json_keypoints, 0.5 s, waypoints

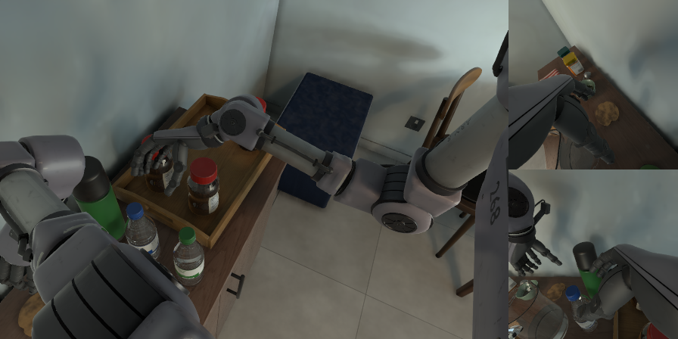R 505 -178 252, 10 71 -70, 99 -14 0, 64, tips 15 6 125, 24 85 125, 5 86 125, -14 86 122, -36 83 110. L 618 22 211, 14 -17 -98, -12 -98 16, 96, tips 15 12 123, 26 -105 124, 5 -106 125, -16 -106 122, -40 -102 103. Base. Camera 212 143 828, 17 -60 -78, -91 -40 11
{"right": {"points": [493.0, -262.9, 335.8, 462.9, -172.1, 252.0, 546.5, -183.7, 251.9], "thumb": [15.1, 5.9, 124.8], "index": [24.0, 85.1, 125.4], "middle": [5.0, 85.6, 125.3], "ring": [-14.2, 85.7, 121.7], "little": [-35.7, 83.3, 109.6]}, "left": {"points": [600.7, 42.5, 327.6, 610.4, -35.0, 219.6, 624.7, 78.7, 201.6], "thumb": [15.0, 12.0, 123.1], "index": [25.9, -105.4, 124.4], "middle": [5.0, -106.2, 125.3], "ring": [-16.1, -106.3, 121.7], "little": [-39.7, -102.0, 103.2]}, "base": [0.0, 0.0, 0.000]}

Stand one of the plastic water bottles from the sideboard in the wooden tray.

{"right": {"points": [501.0, -217.5, 290.4, 476.9, -127.3, 206.5, 550.1, -138.0, 206.5], "thumb": [15.2, 14.8, 124.8], "index": [23.9, 79.0, 125.4], "middle": [5.0, 81.1, 125.3], "ring": [-14.4, 83.1, 121.7], "little": [-35.9, 83.1, 109.5]}, "left": {"points": [600.7, 42.5, 327.6, 610.4, -35.0, 219.6, 624.7, 78.6, 201.6]}}
